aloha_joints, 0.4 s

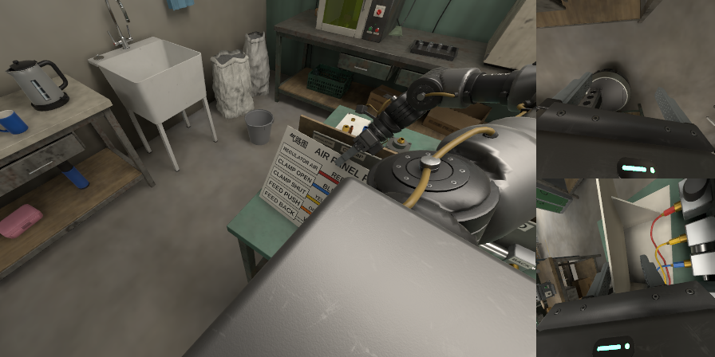R joints 72 114 -97 107 -42 32 91, 265 -579 240, 39 48 -78, 7 -86 -50, 50. L joints 49 102 -82 144 -66 -23 27, 182 500 186, 1 7 -100, 98 -19 0, 110. Torso joints 873. Base. Head -48 50. Camera 102 -57 745, 43 -48 -77, -74 -67 0
[0.864, 1.782, -1.425, 2.507, -1.147, -0.405, 0.478, 1.00, 1.249, 1.986, -1.701, 1.870, -0.733, 0.558, 1.597, 0.45, 0.873, 0.000, 0.000, 0.000, -0.836, 0.874]

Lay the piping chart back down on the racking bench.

[0.864, 1.781, -1.425, 2.507, -1.147, -0.405, 0.478, 1.00, 1.251, 1.991, -1.705, 1.885, -0.728, 0.549, 1.604, 0.45, 0.873, 0.000, 0.000, 0.000, -0.833, 0.873]
